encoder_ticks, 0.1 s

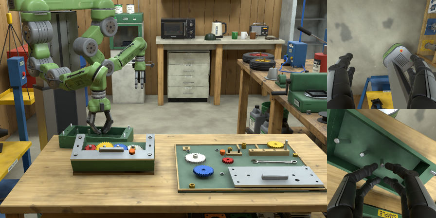R joints -2 -3 69 43 125 141 57, 539 -184 934, -1 0 -100, 34 94 0, 14, tips 19 -15 146, 18 15 147, -18 11 145, -18 -10 145. L joints 92 -54 83 86 66 -155 105, 70 468 943, 0 0 -100, 66 -76 0, 126, tips 18 74 147, 18 -74 147, -18 -74 147, -18 74 147. Torso joints 737. Base. Camera 1748 -1019 1498, -67 68 -31, 71 70 0
2029,2013,2834,2540,3472,3654,2696,14,19,-15,146,18,15,147,-18,11,145,-18,-10,145,3097,1438,2997,3024,2802,280,3244,126,18,74,147,18,-74,147,-18,-74,147,-18,74,147,737,0,0,2048

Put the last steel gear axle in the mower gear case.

2029,2013,2877,2517,3440,3695,2666,20,19,-18,146,18,18,147,-18,17,146,-18,-18,146,3097,1438,2997,3024,2802,280,3244,126,18,74,147,18,-74,147,-18,-74,147,-18,74,147,737,0,0,2048
